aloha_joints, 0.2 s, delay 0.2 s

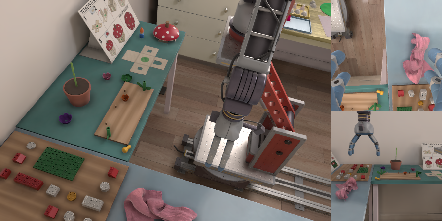R joints -88 44 94 0 42 -1, 159 604 277, 0 1 -100, 2 100 1, 121, tips 18 -68 147, 18 68 147, -18 68 147, -18 -68 147. Torso joints 601. Camera 236 1086 938, 13 -64 -76, -95 -29 8
[-1.541, 0.761, 1.649, -0.002, 0.724, -0.011, 0.96, 0.018, -0.068, 0.147, 0.018, 0.068, 0.147, -0.018, 0.068, 0.147, -0.018, -0.068, 0.147, 0.601]

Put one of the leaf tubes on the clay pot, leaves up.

[-1.478, 0.751, 1.720, 0.002, 0.605, 0.134, 0.73, 0.018, -0.056, 0.147, 0.018, 0.051, 0.147, -0.018, 0.051, 0.147, -0.018, -0.051, 0.147, 0.601]
